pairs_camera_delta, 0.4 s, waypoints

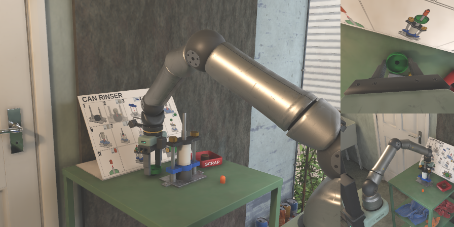R -59 186 1192, -1 98 20, 48 -18 86, 59. Camera 450, 1 -98 -20

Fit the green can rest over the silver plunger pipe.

position x=+0 y=-7 z=-2 rotation rx=+0.0 ry=-1.5 rz=-0.3 grip=-4
